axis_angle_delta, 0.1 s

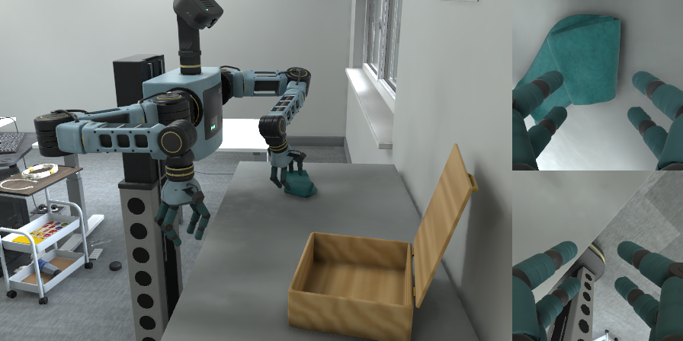R 170 -467 141, 0 0 -100, -70 -71 0, 33, tips 19 -25 131, 19 25 131, -19 24 131, -19 -24 131. L 325 148 62, 20 39 -90, -41 -80 -44, 57, tips 19 37 131, 19 -37 131, -19 -37 131, -19 37 131. Base. Camera 530 -1436 639, -19 93 -32, 98 19 -1

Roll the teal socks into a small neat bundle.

right position: 0.0 0.0 0.0; gripper: 3.3; thumb: 0.0 -0.1 0.0; index: 0.0 0.0 0.0; middle: 0.0 0.1 0.0; ring: 0.0 0.0 0.0
left position: 0.4 0.1 -0.6; rotation: -0.68 0.60 -0.42 0.1; gripper: 5.6; thumb: 0.0 -0.3 0.0; index: 0.0 0.3 0.0; middle: 0.0 0.3 0.0; ring: 0.0 -0.3 0.0
base: 0.0 0.0 0.0
